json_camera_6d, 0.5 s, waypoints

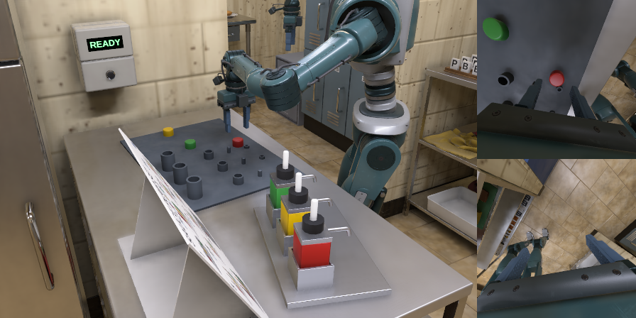R 217 -478 1803, 2 89 45, 25 -44 86, 110. L -4 -104 1368, 2 90 45, 86 -24 45, 55. Base. Camera 1475, -2 -89 -45
{"right": {"position": [0.217, -0.478, 1.803], "rotation": [-0.968, -0.093, 0.235, 0.251, -0.439, 0.862], "gripper": 0.110}, "left": {"position": [-0.004, -0.104, 1.368], "rotation": [-0.506, -0.375, 0.777, 0.862, -0.241, 0.446], "gripper": 0.055}, "base": [0.000, 0.000, 0.000]}

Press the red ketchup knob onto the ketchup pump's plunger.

{"right": {"position": [0.217, -0.477, 1.803], "rotation": [-0.968, -0.093, 0.235, 0.251, -0.439, 0.863], "gripper": 0.110}, "left": {"position": [-0.002, -0.083, 1.379], "rotation": [-0.504, -0.378, 0.777, 0.864, -0.240, 0.444], "gripper": 0.055}, "base": [0.000, 0.000, 0.000]}
